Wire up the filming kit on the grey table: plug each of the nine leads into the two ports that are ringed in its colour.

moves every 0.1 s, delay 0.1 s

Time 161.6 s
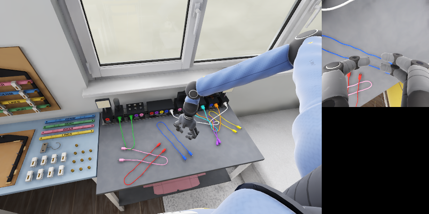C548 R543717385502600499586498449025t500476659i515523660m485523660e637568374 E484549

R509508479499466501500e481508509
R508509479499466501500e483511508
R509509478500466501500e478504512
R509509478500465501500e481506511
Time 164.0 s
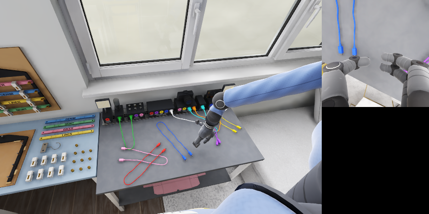C548 R569725376492600494578509562025t500476659i515523660m485523660e661571355 E484549

hold
hold
hold
hold
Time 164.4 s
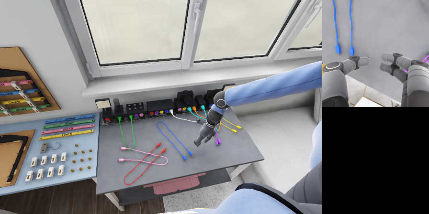C548 R570725377493600494577509563025t500476659i515523660m485523660e662571355 E484549

hold
hold
R499503499
hold
hold
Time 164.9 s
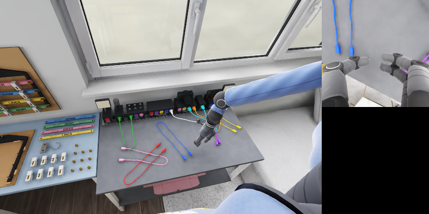C548 R570725377493600494577509563025t500476659i515523660m485523660e662571355 E484549

R500502500
Rt500485508
Rt500473511
Rt500485511
Rt500488509
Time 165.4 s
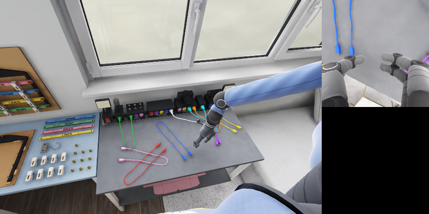C548 R570725377493600494577509563043t500457668i515523660m485523660e662571355 E484549

Rt500489508
Rt500484506
Rt500482504
Rt500481502
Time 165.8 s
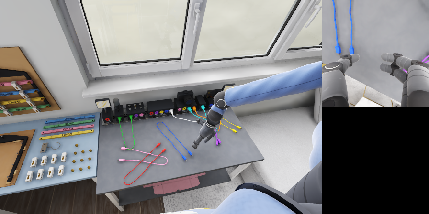C548 R570725377493600494577509563059t500441678i515523660m485523660e662571355 E484549

Rt500480500
Rt500480498
Rt500483497
Rt500489498
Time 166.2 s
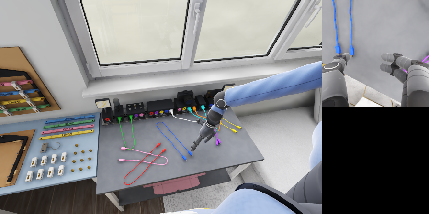C548 R570725377493600494577509563082t500419679i515523660m485523660e662571355 E484549

hold
R500503500
R500508500
R500514500
R500518499
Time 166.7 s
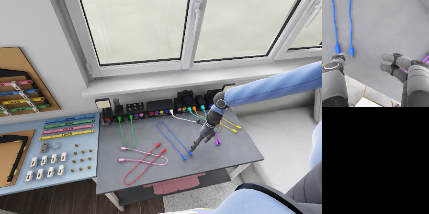C548 R570726377493600494577509563093t500408677i515523660m485523660e662571355 E484549

R500519499
R500518499
R500515500
R500510500
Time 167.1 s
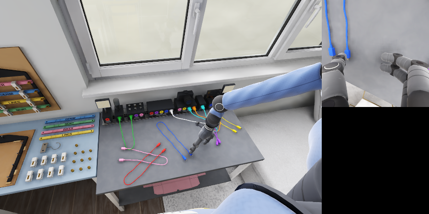C548 R570733377493600494577509563092t500408677i515523660m485523660e659575357 E484549

hold
Rt500499499
R500504499t500497498
Rt500498499
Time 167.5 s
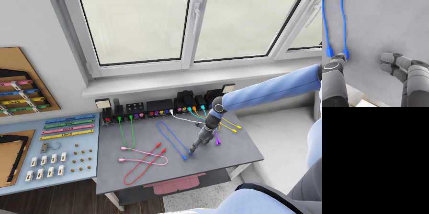C548 R570734377492599494577510563094t500407676i515523660m485523660e659576357 E484549

Rt500503502
R500504499t500510505
R504504499t500513506
R508505498t500513505
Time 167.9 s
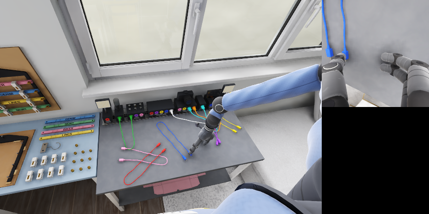C548 R570735377492599494577511563093t500407677i515523660m485523660e659576357 E484549

R511505498t500511504
R513505497t500508503
R513506497t500504502
R512506497t500501501
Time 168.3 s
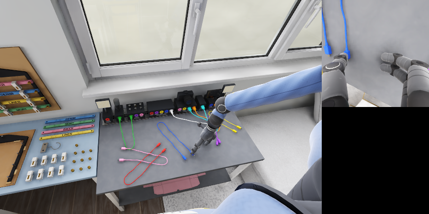C548 R573734377491599493577512562089t500411678i515523660m485523660e662576355 E484549

R511505497t500499500
R511505497t500498499
R508505498t500496497
R503504499t500494496
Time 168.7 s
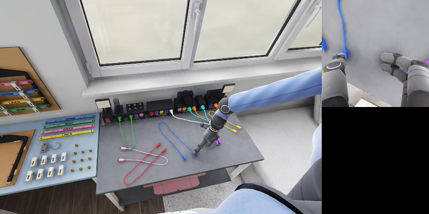C548 R578735376491599493577511562095t500406676i515523660m485523660e664575352 E484549

R500500499t500494496
R499494499t500499500
R499485500502500497500t500504502e488485515
R499477500503500496500t500508504e486483516
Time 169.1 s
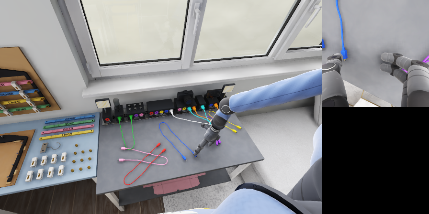C548 R579734375492600494577510563101t500399672i515523660m485523660e665574351 E484549

R499471499504500495500e486481516
R500472499503500495500t500504502
R500483500502500496500
R500496500
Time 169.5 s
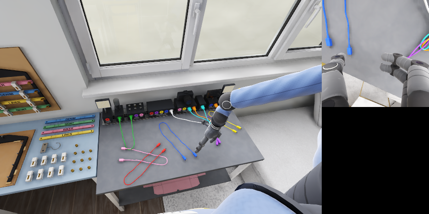C548 R578722376499600500578501563093t500407676i515523660m485523660e667568350 E484549

hold
hold
hold
hold
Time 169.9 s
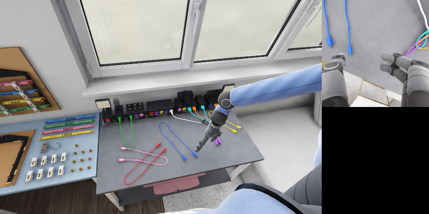C548 R579720376501600501578499563093t500408677i515523660m485523660e667568351 E484549

hold
hold
R499503499
hold
hold
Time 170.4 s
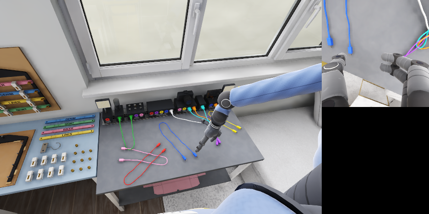C548 R578720375501600500578499563093t500408677i515523660m485523660e667568351 E484549

hold
Rt500517502i500536517m500536517
Rt500517500i500551518m500551518
R500502500t500504499i500547512m500547512
Rt500487498i500533503m500533503
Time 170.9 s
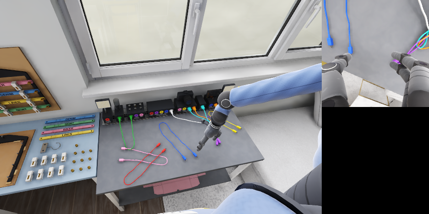C548 R578720375501600500578499563117t500423678i515562678m485562678e667568351 E484549

Ri500522500m500522500
Rt500492499
Rt500498500
hold
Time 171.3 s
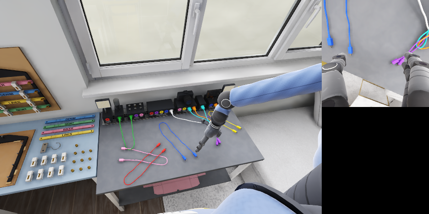C548 R578720375501600501578499563152t500408676i515590678m485590678e667568351 E484549

hold
R489505491499498501500t500509500i500491500m500492500
R477507483499496501500t500512500i500488500m500488500
R467509476500493500500t500511499i500489499m500489499
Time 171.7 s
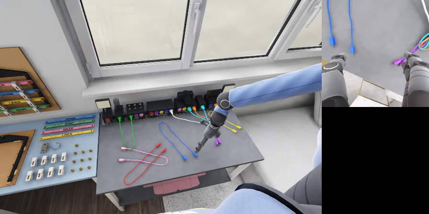C548 R575721373500600500576500565149t500414677i515585679m485585679e666568351 E484549

R463509474500492500500t500509499i500490499m500490499e448509543
R465509475500493500500t500507500i500489500m500489500
R472507481499494501500t500506500i500488500m500488500
R485506488t500506500i500487500m500488500
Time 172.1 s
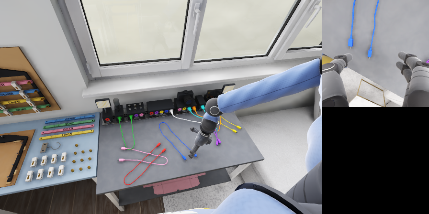C548 R561724363501600501569499572123t500426677i515570678m485571678e657572359 E484549

Rt500507500i500488500m500489500
Rt500508500i500488500m500488500
Rt500508500i500488500m500488500
Rt500509500i500488498m500488499
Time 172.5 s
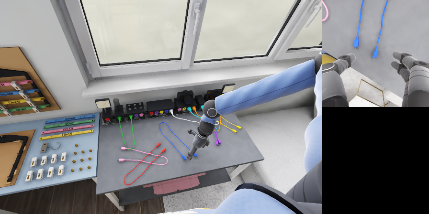C548 R559724362500600500568500573099t500434677i515555678m485556678e655574361 E484549

R500502500500500500500t500509500i500488492m500488493
Rt500509500i500488487m500488488
Rt500509500i500488485m500487484
Rt500510497i500489490m500489489
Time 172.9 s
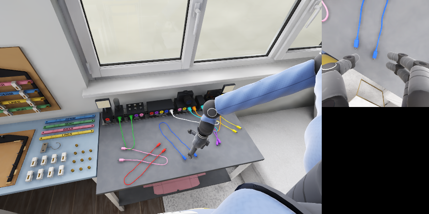C548 R559724362500600501568499573071t500445677i515538667m485539669e655574361 E484549

Rt500512490i500490495m500490494
Rt500512486i500491499m500491499
Rt500512486i500495500m500494500
Rt500510491i500495500m500495500
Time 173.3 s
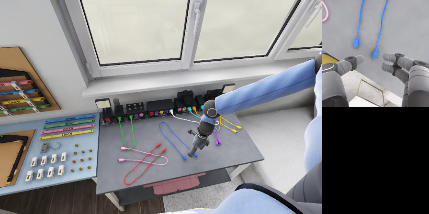C548 R559724362500600501568499573043t500461665i515526660m485526661e655574361 E484549

Rt500508496
Rt500506499
Rt500505500
hold
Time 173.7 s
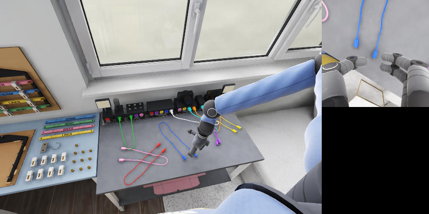C548 R559724362500600501568499573030t500470658i515523660m485523660e655574361 E484549

Rt500504499i500498499m500498499
Rt500501500i500501500m500500499
Rt500501499i500499499m500498499
Rt500501500i500501500m500501500
R501503500
R499512501499503500500t500501501
R497525502499506500500
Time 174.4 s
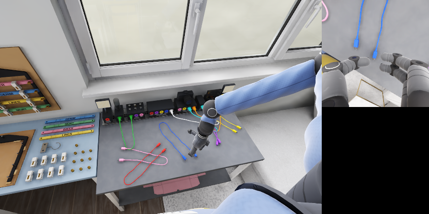C548 R559724362500600501568499573024t500475658i515522660m485522659e655574361 E484549

R497532502500507500500
R498532502500507501500e461516524
R499526501500505501500e464513522
R500520499
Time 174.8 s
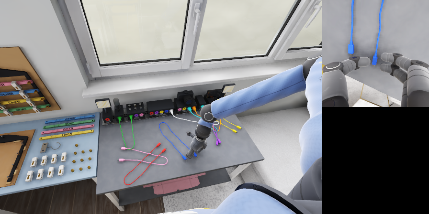C548 R558735363500600500574500567024t500476659i515522660m485523660e650580363 E484549

R500512498
hold
R501504500i500500501
Rm500500501
